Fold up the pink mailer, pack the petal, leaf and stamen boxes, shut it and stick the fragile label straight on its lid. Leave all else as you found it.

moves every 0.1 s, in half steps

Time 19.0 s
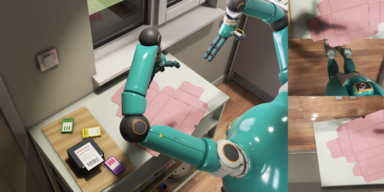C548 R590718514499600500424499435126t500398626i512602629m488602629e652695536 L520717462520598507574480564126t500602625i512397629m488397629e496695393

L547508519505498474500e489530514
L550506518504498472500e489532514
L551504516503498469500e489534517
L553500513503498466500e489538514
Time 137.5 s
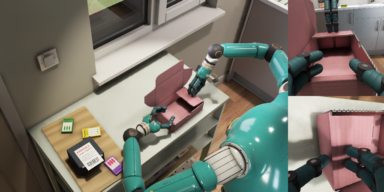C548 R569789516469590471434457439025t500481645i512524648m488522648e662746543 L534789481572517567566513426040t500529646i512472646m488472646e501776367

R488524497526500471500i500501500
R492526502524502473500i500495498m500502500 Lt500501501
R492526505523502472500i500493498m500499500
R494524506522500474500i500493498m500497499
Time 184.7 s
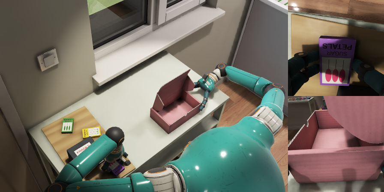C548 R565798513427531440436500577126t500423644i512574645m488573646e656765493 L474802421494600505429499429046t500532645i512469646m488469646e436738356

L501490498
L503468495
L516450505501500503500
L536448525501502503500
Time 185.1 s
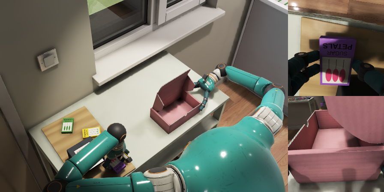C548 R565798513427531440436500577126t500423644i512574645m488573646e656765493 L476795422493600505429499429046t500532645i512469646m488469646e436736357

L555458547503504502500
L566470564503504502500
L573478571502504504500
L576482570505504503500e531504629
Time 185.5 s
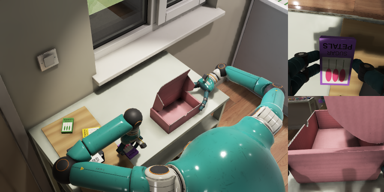C548 R565798513427531440436500577126t500423644i512574645m488573646e656765493 L491788436491599507427499432046t500532645i512469646m488469646e438743382

L576482570505504503500e536466618
L575480572505504503500e545458612
L575480572505506503500e552460605
L574482569505506503500e557462596
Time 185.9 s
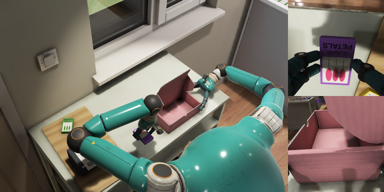C548 R565798513427531440436500577126t500423644i512574645m488573646e656765493 L508784452488599511425498434046t500532645i512469646m488469646e447735407

L574480569505504503500e563474588
L576480570506504502500e568484579
L574486569504504500500
L568494565503502502500
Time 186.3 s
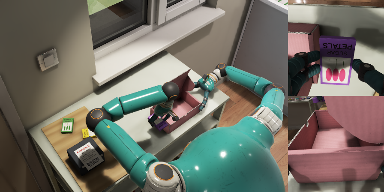C548 R565798513427531440436500577126t500423644i512574645m488573646e657765493 L524780467487598514423499436046t500532645i512469646m488469646e462730426

L565500561
L564504560
L564506560504502500500
L565506558
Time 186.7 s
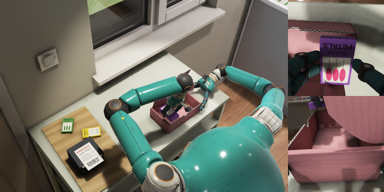C548 R565798513427531440437500577126t500423644i512574645m488573646e657765493 L538781481485598515423499437046t500533645i512469646m488469646e478730437

L565506558503500502500
L564506560
L549506546
Rt500524507i500484505 L522502521503500499500
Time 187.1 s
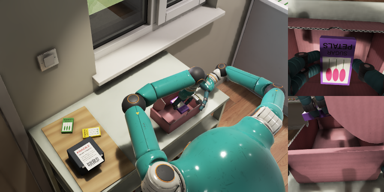C548 R565798513427531440436500577126t500423644i512574645m488573646e657765493 L550783492484597516423498436046t500533645i512469646m488469646e494730444

hold
hold
hold
hold
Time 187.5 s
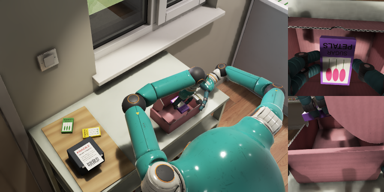C548 R565798513427531440436500577126t500423644i512574645m488573646e657765493 L550782492484597517423499436046t500533645i512469646m488469646e495730444

hold
hold
L502526494498500499500
L503552488495498497500e495526497
L501562491493498493500
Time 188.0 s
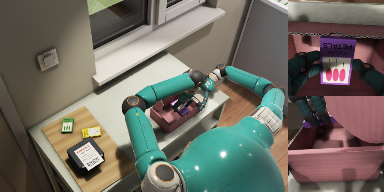C548 R565798513427531440436500577126t500423644i512574645m488573646e656765493 L550788491486598515423499436046t500533645i512469646m488469646e494733443

L499560497489500491500
L500560500488500490500
L500552500488500490500
L500540500
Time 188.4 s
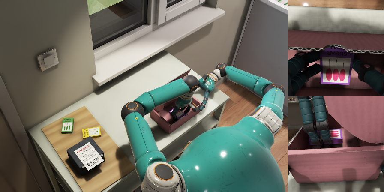C548 R565798513427531439436500577126t500423644i512574645m488573646e656765493 L550801491493599507424499436046t500533645i512469646m488469646e493742442

L501528498495500497500
L501514498
hold
hold
L500500500500500500500
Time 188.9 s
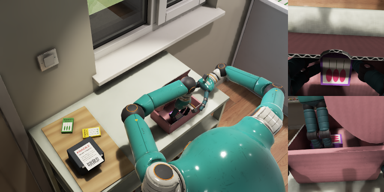C548 R565798513427531439436500577126t500423644i512574645m488573646e656765493 L550804491494600505424499435046t500533645i512470646m488470646e493744442

hold
Lt500490498i500505500m500505500
hold
L500500500500500500500
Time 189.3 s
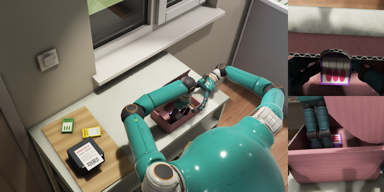C548 R565798513427531439436500577126t500423644i512574645m488573646e656765493 L550803491495600506424499435046t500532645i512469647m488469646e493744442

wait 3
Lt500494498i500504499m500504499
Lt500498500i500501500m500501500
Lt500501500i500499500m500499500
Lt500502500i500498500m500498500
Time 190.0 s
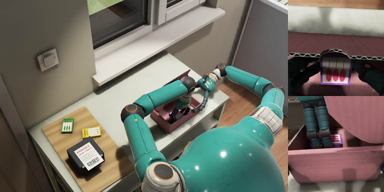C548 R565798513427531439436500577126t500423644i512574645m488573646e656765493 L550803491495600506424500435048t500534646i512468647m488468647e493744442

Lt500503500i500496500m500496500
Lt500504500i500495500m500495500
Lt500511500i500488500m500489500
Li500490500
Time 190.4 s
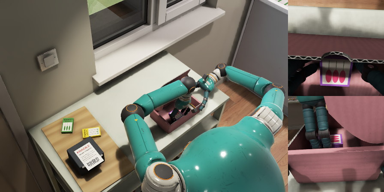C548 R565798513427531440436500577126t500424644i512574645m488573646e656765493 L550803491495600505424499435063t500541646i512460647m488461647e493744442

Lt500507500
hold
hold
Lm500499500
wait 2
L500498500502500501500
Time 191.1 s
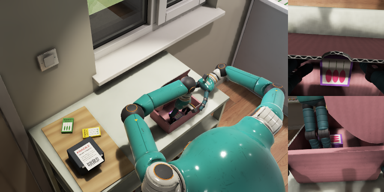C548 R565798513427531440436500577126t500424644i512574645m488573646e656765493 L550803491494600506424499435072t500546646i512456647m488456647e493744442

L501488498506502506500
L503474495508502510500
L508448491511500509500
L505430482510500506500
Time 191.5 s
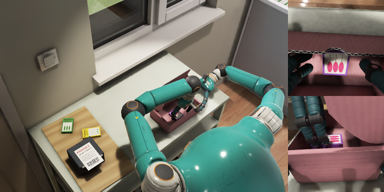C548 R565798513427531440436500577126t500424644i512574645m488573646e656765493 L551795489488599513423499436072t500546646i512456647m488456647e494740443

L485428460
L465438440498500499500
L446458429495500497500
L430476427e415472462
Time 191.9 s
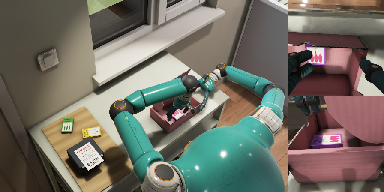C548 R565798513427531440436500577126t500424644i512574645m488573646e656765493 L542783476489599512423500436072t500546646i512456647m488456647e483734439

L422488429494498498500e412464453
Rt500525507i500485505 L418494431492498497500e412482444
L417498433493500496500e415498436
L417500440495502497500
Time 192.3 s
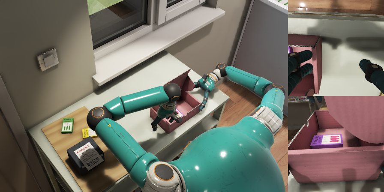C548 R565798513427531440436500577126t500424644i512574645m488574646e657765493 L524782461492599509423499436072t500546646i512456647m488456647e463729426

L417500459497504498500
L416502479496508500500
L418502498496512500500
L422502510497512501500
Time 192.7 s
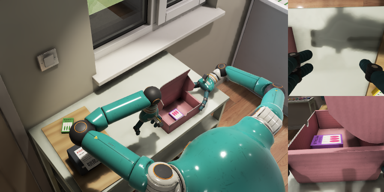C548 R565798513427531440437500577126t500424644i512574645m488574646e657765493 L506782457493599508419499442072t500546646i512456647m488456647e450730411

L422504514497512501500
L424504515498514499500
L424504515500514500500
L422502514500514500500
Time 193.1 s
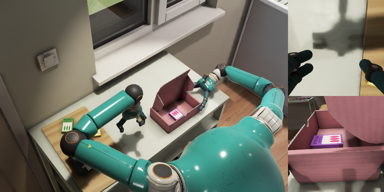C548 R565798513427531440436500577126t500424644i512575645m488574646e657765493 L489783460494600507413499450072t500546646i512456647m488456647e443730400

L422504514498514499500
L422504514500514500500
L422504514499512502500e490492472
L424502515499512502500
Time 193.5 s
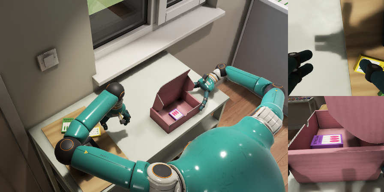C548 R565797513427531440437500577126t500424644i512575645m488574646e656765493 L471783463495600507409498459072t500546646i512456647m488456647e440730393

L424502515500514500500
L422504514498514499500
L422502514498514499500
L424504515500514500500
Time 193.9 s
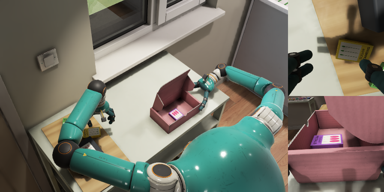C548 R565798513427531440436500577126t500424644i512575645m488574646e656765493 L454784466497600506405499469072t500546646i512456647m488456647e439730389

L424504515500514500500
L424502515499514502500
L424502515499514502500
L424502515500512500500
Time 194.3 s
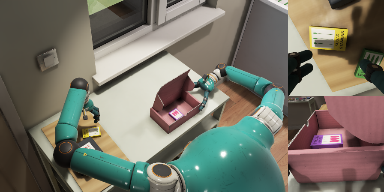C548 R565798513427531440436500577126t500424644i512575645m488574646e656765493 L437785469498600505402499479072t500546646i512456647m488456647e439730390

L422502514500512500500
L422504514500514500500
L424504515500514500500
L431502515499512502500
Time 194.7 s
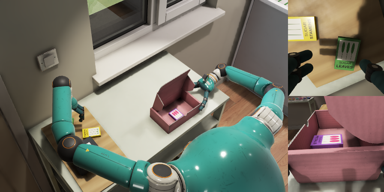C548 R565798513427531440436500577126t500424644i512575645m488574646e656765493 L420785472499600505401499489072t500546646i512456647m488456647e441732396

L460502507499508502500
L487500501
hold
hold
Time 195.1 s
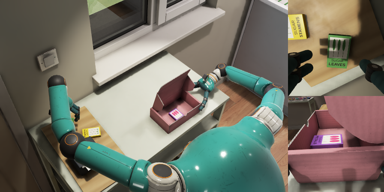C548 R565798513427531440436500577126t500424644i512575645m488574646e656765493 L416785472498600505400499492072t500546646i512456647m488456647e443732399

L491500513502502501500
L484500525503504502500
L488500519502504504500
hold
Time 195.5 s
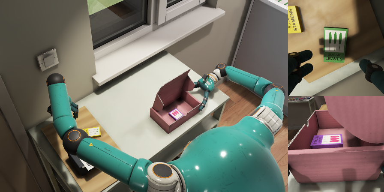C548 R565798513427531440436500577126t500424644i512575645m488574646e656765493 L414785476497600506400497494072t500546646i512456647m488456647e445732403

hold
hold
L500532500
L501564498
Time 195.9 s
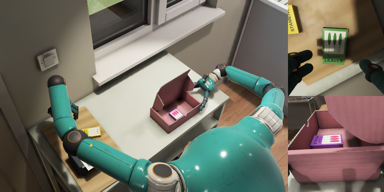C548 R565798513427531440436500577126t500424644i512575645m488574646e656765493 L414790476497600506400497494072t500546646i512456647m488456647e445733403

L501566498500502500500
L500550500
L500542500
L501536498
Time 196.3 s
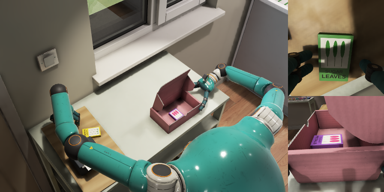C548 R565798513427531440436500577126t500424644i512575645m488574646e656765493 L414801476497600506400497495072t500546646i512456647m488456647e445739403

L500518500
L500506500
hold
hold
L500506500500500500500t500492500i500509500m500508500
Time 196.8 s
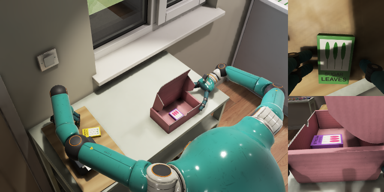C548 R565798513427531440436500577126t500424644i512575645m488574646e656765493 L414802476497600507400498495072t500545646i512456646m488456647e445740403

Lt500488500i500512500m500512500
Lt500488500i500512500m500512500
Lt500488500i500512500m500512500
Lt500495500i500512500m500505500
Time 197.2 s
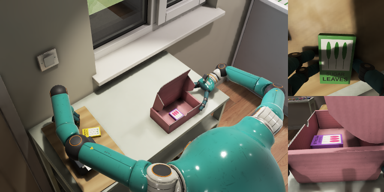C548 R565798513427531440436500577126t500424644i512575645m488574646e656765493 L415802476498600507400498495051t500533646i512460646m488468647e445740403

Lt500501500i500512500m500500499
Lt500501499i500512500m500500499
Lt500498499i500501500m500502500
Lt500493499i500501500m500504500
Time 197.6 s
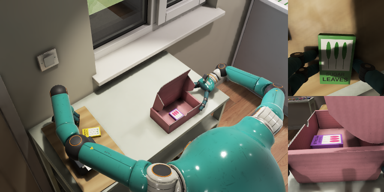C548 R565798513427531440436500577126t500424644i512575645m488574646e656765493 L415802476498600507400498495051t500533645i512462647m488467647e445740403

Lt500490498i500505499m500507499
Lt500490498i500508499m500509498
Li500509499
L498504499m500510498
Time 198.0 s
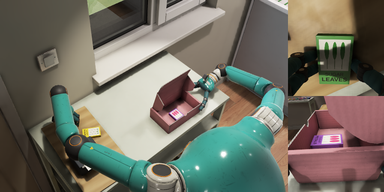C548 R565798513427531440436500577126t500424644i512575645m488574646e656765493 L414802476498600507400498495046t500530645i512465646m488467647e445740403

Li500506500
Li500504500m500511498
L500502500
L500490500
L498470499
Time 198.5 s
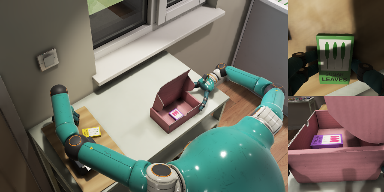C548 R565798513427531440436500577126t500424644i512575645m488574646e656765493 L414801476497600506400498495046t500530645i512466646m488468647e445740403

L514452500500498500500
L543450496502492501500e484470473
L570460490502488501500
L588478485502486501500
